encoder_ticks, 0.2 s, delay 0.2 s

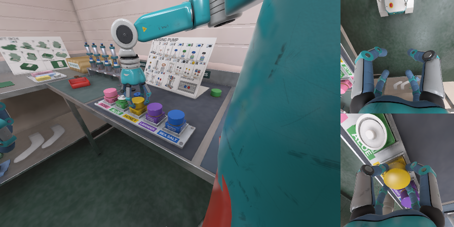R joints 58 67 -69 102 -100 77 29, 444 -336 61, 0 0 -100, -95 -32 0, 51, tips 0 -33 123, 32 0 124, 0 32 124, -32 0 124. L joints 92 21 -84 86 -87 79 -149, 426 -10 137, 0 0 -100, -63 78 0, 61, tips 0 37 123, 37 0 123, 0 -37 123, -37 0 123. Torso joints 484. Base. Head -57 34. Camera 124 -74 273, 44 -69 -57, -84 -54 0
2707,2810,1263,3212,912,2920,2376,51,0,-33,123,32,0,124,0,32,124,-32,0,124,3093,2289,1090,3026,1055,2945,353,61,0,37,123,37,0,123,0,-37,123,-37,0,123,484,0,0,2048,1396,2440

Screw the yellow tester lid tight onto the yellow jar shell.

2678,2800,1304,3209,898,2942,2964,34,0,-23,120,20,0,119,0,20,119,-19,0,119,3093,2289,1090,3026,1055,2945,353,61,0,36,123,37,0,123,0,-37,123,-36,0,123,484,0,0,2048,1397,2440
